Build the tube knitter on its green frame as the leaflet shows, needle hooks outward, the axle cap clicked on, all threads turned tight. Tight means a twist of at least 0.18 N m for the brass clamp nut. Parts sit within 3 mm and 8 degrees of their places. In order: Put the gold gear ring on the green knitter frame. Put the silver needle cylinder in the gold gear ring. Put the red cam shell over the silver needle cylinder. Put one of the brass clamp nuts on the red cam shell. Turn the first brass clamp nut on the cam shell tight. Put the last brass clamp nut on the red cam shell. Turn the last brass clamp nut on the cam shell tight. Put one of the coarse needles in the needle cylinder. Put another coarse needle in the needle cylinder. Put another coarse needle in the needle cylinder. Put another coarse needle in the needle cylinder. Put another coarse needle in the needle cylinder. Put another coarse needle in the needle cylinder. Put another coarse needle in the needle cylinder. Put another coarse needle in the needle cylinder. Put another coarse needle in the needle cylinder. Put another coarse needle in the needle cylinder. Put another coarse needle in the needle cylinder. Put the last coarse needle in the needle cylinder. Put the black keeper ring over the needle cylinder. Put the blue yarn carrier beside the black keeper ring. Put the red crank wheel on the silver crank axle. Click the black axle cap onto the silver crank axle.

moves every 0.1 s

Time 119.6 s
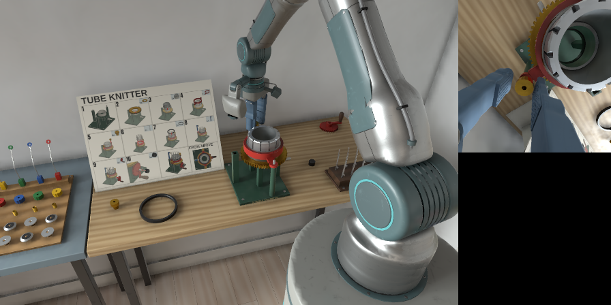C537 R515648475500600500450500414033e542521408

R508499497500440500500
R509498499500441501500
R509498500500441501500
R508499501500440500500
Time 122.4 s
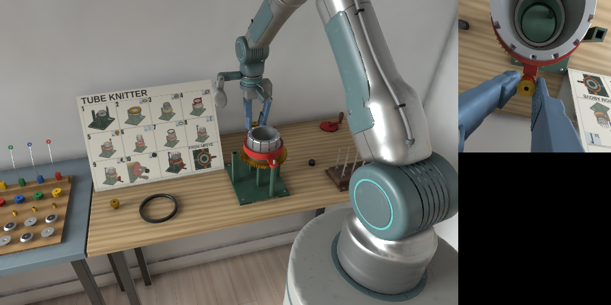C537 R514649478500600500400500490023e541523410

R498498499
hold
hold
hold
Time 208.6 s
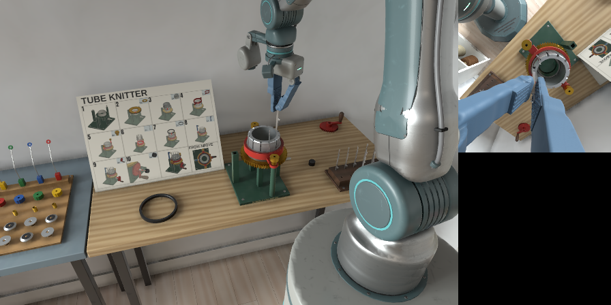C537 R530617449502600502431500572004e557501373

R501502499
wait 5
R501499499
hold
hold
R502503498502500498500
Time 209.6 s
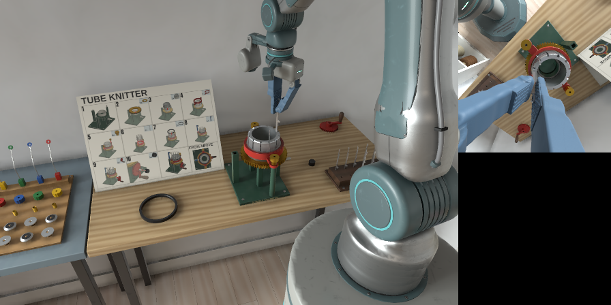C537 R530618449502600503431499572004e557501373

R502508498504499497500
R501513499504499497500
R501514499503500498500
R501514499
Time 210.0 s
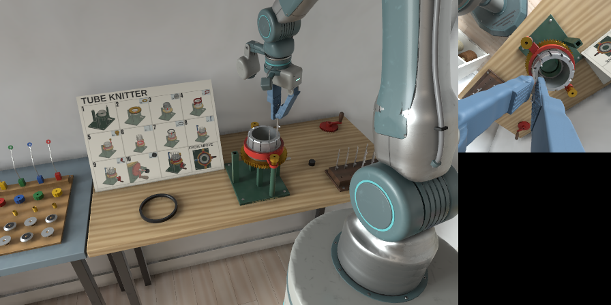C537 R530622449505600507430499572004e555501374

R501514499
R500516499
R500525499
R500530500
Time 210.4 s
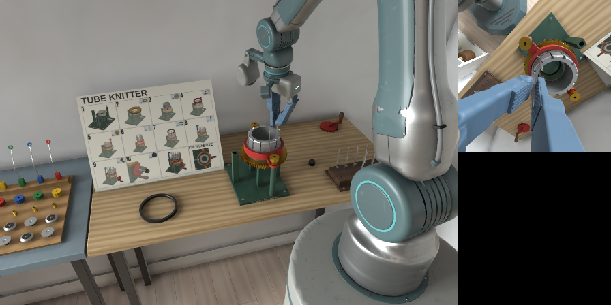C537 R530628449506600508430498572005e554502378

R500531500
R502527498
R502523497
R502523498499499500500
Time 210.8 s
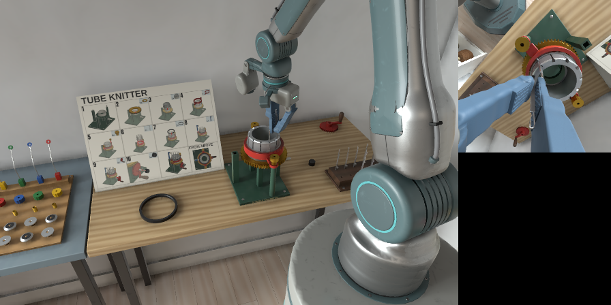C537 R530633449506599510430497572004e552504381

hold
R500500502499501500500
R500500502500501501500
hold
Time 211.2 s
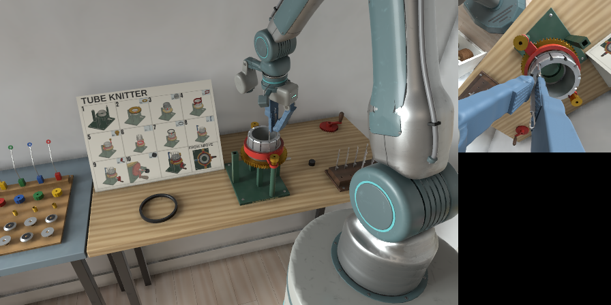C537 R529633450506599509430498572004e552504381

hold
hold
R501499498
hold
R501497498
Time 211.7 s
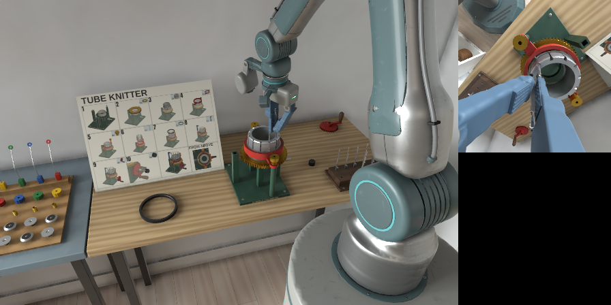C537 R529633450506599510430497572004e552504380

R501493498499500500500
R501490497498500501500
R503491495495500503500
R504493493492501505500
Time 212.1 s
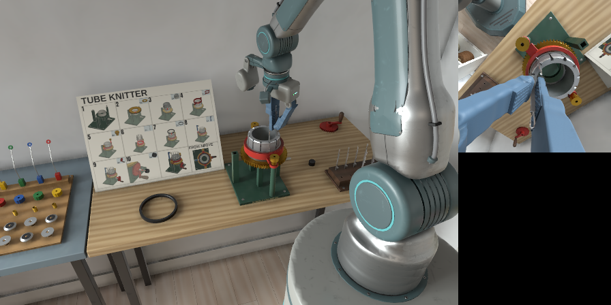C537 R530631449504600506430498572004e553503379

R504495492491501505500
R503496493493501505500
R502497496496500503500
hold
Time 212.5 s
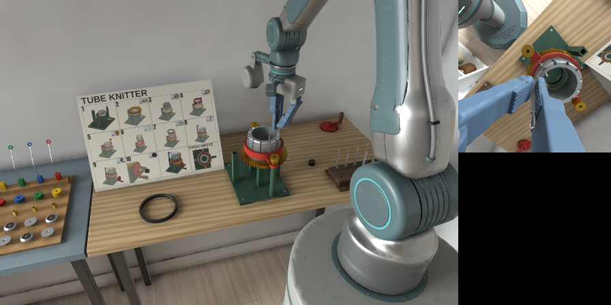C537 R531629447498600496431502573004e555503381

hold
R500500499
R499501500
R498503501501499500500
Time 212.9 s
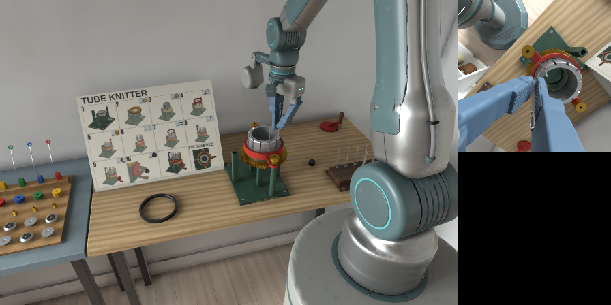C537 R531630447498600496431502572004e555504382

R498504503
R498504502502499501500
R499505501
R500507499
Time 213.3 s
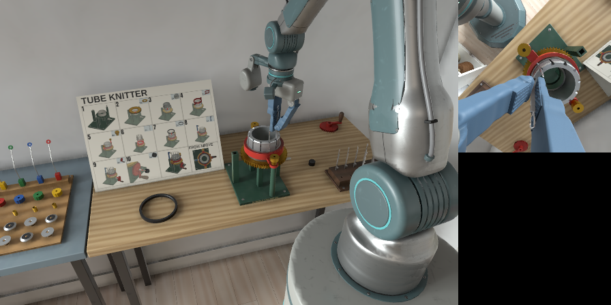C537 R530632448497600497430500571004e554504383

R500511499
R500513499
R500513500
R500512499500500500500
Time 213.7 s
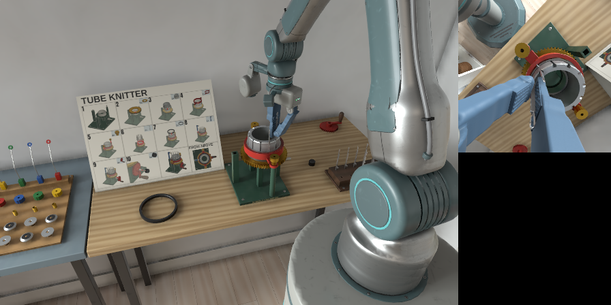C537 R529638448497600497430500571004e553506387

R501507499
hold
hold
hold
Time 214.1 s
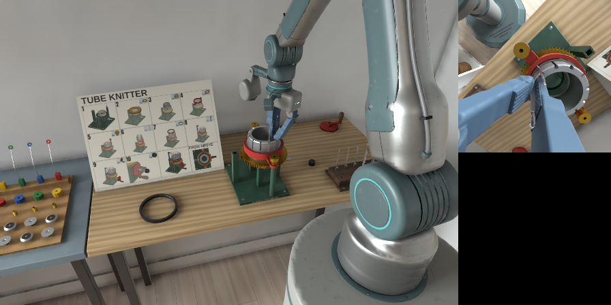C537 R530640448498600497430500571004e552507388

R500499499500500500510
R500499499500500500507
hold
hold
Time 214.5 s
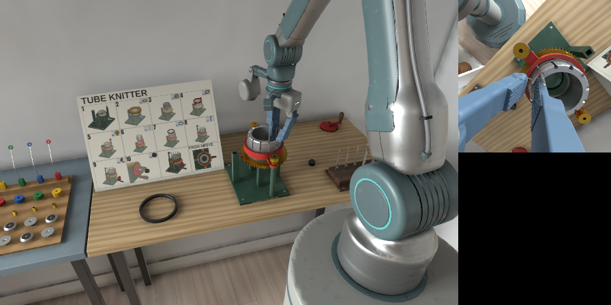C537 R529640448498600497430500571013e552507388

hold
hold
R500492500500500500504
R500484501
R500471501
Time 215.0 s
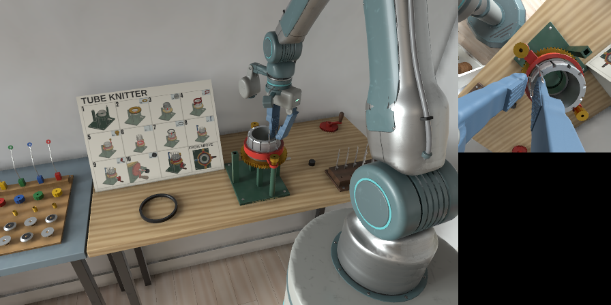C537 R529637449498600497430500571013e553506386

R504462500500501500500
R519466499500504500500
R536479500500507500500
R551498501500511499500
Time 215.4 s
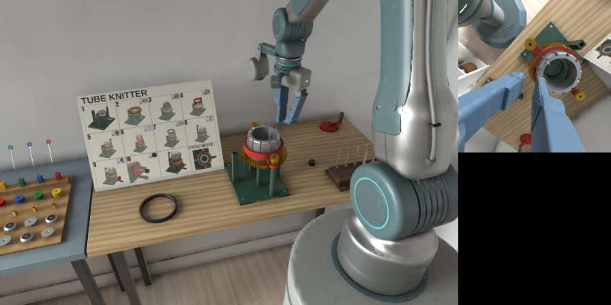C537 R536624449497600498434500575017e558502378

R560511502501513499500
R564517501501514499500
R565518500501514498500
R565518500501514498500
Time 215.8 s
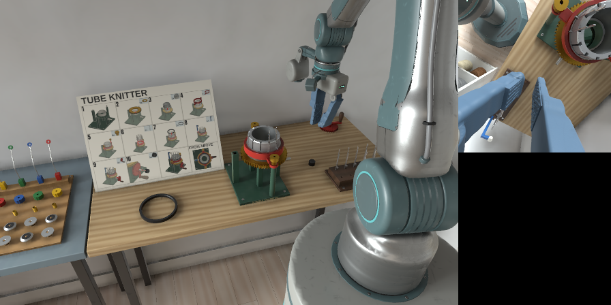C537 R562630451498600499450500587017e566503381

R565518501501514498500
R566519501501514498500
R563520501500514497500
R552528501500511497500
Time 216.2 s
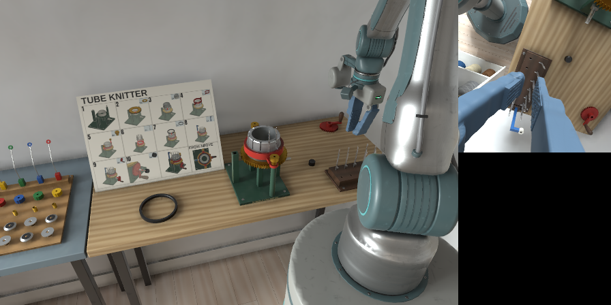C537 R589638453499600500468500595017e576506388

R538536500500508498500
R520541500
R507541499501502499500
R500537498
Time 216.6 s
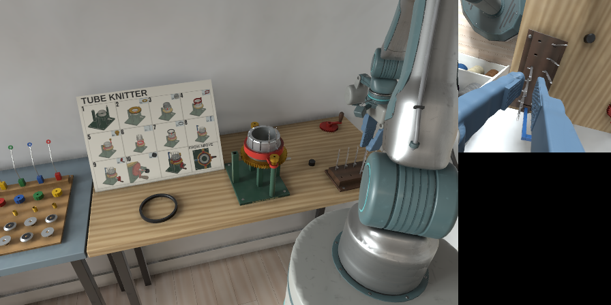C537 R600654454500600500476500597017e583513400

R500531497
R500523496
R500516496
R499507497
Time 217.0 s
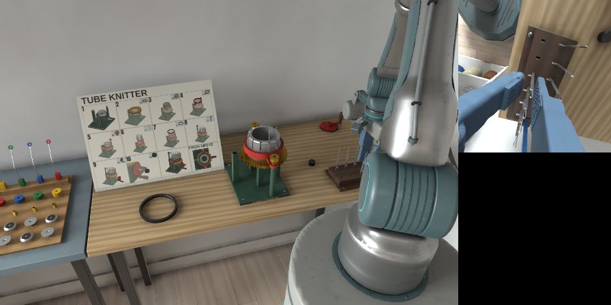C537 R600665453500600500476500597017e585519407

hold
R499499499
hold
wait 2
R499499500
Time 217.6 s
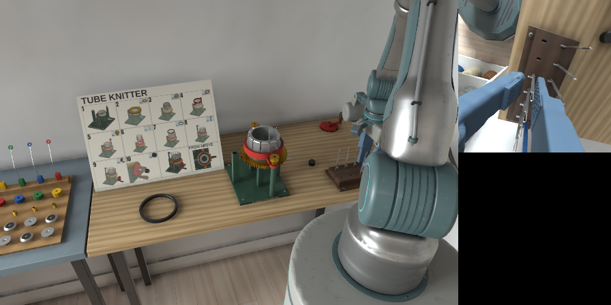C537 R600666452500600500476500597017e585519407

R498499500
hold
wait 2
R500499498
R500499498500500500483
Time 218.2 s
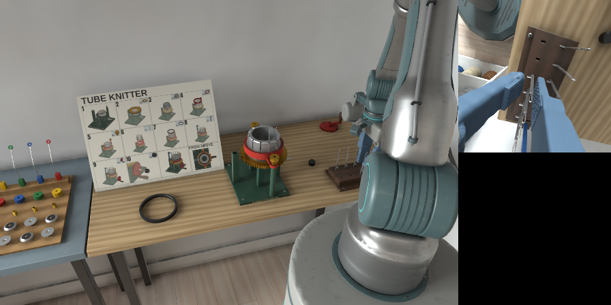C537 R600666453500600500476500597017e585519407

hold
R500498499
hold
hold
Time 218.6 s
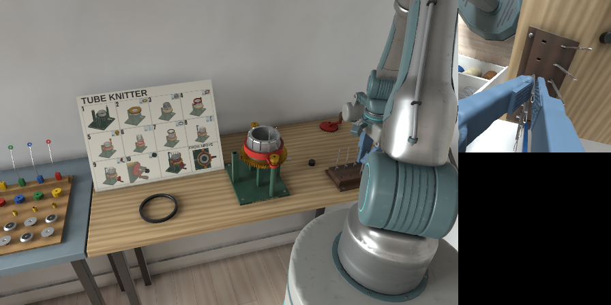C537 R600666452500600500476500597004e585519407

hold
hold
R499492499
R499484499
R499469499
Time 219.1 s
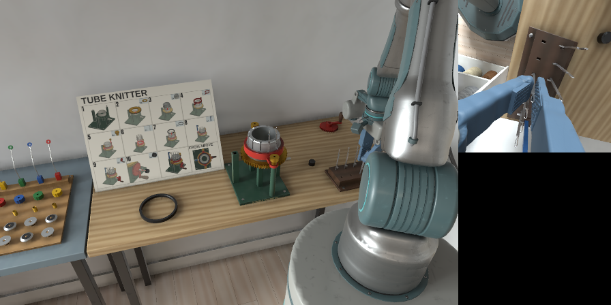C537 R600663452500600501476500597004e585517405

R499456500
R496444500500498500500
R491439500499496500500
R480440501499491500500
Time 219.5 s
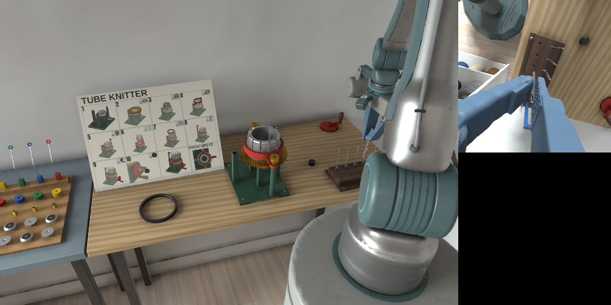C537 R598642452501600501473499596004e580507390

R469446501500486500500
R457457501500480499500
R448467501500476500500
R443476502500473500500
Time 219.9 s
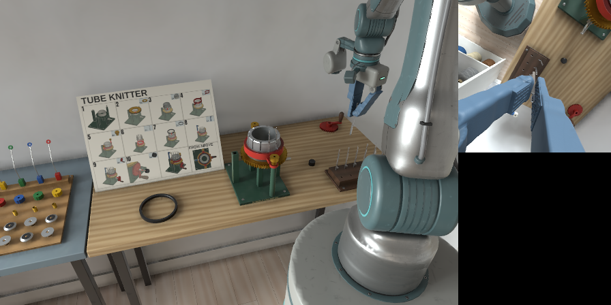C537 R582623453502600501449500586004e571501377

R441480502500472501500
R440481502500472501500
R439481502500472501500
R440482502501473501500
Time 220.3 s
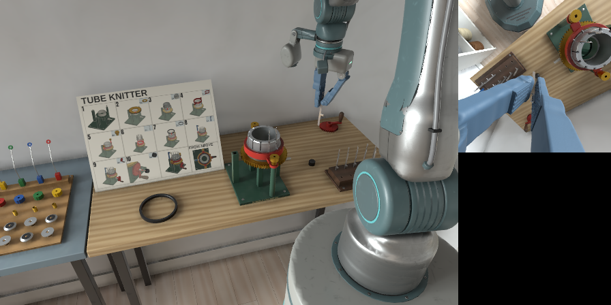C537 R557615453502600502419501559004e564500372

R444485501501474501500
R454497500500478501500
R466511500500484501500
R481517501500491501500
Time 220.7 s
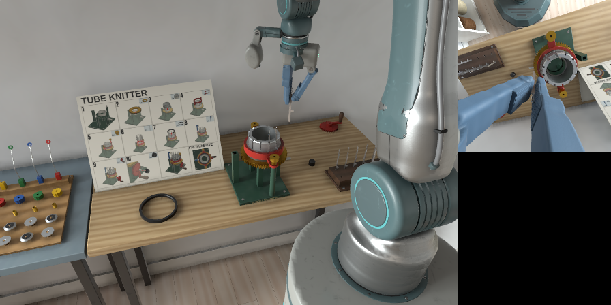C537 R537613453502600503405500531004e559500372

R493516500
R500509499
hold
hold
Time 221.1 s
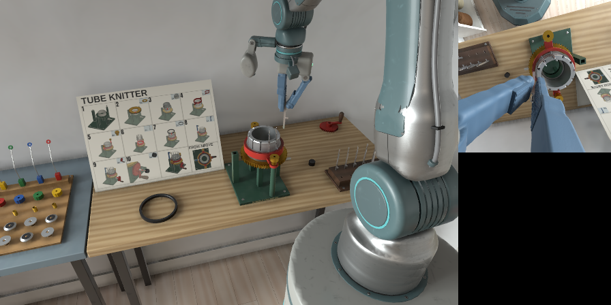C537 R535618453501600503404500528004e558501375

hold
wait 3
R501499498
hold
R501499499
